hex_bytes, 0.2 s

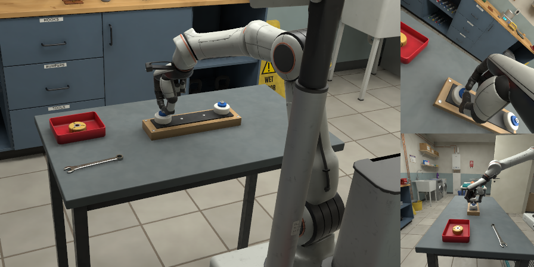R -70 719 1426, -1 100 -1, -37 1 93, 0, tips 25 52 154, 26 80 157, 9 64 90, -14 60 80, -31 59 73. Camera 791, 3 49 87, 100 -6 0

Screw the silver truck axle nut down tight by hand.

7FF7F47FF7F97EDA97FFF800800800800800800800800800800800800800800800
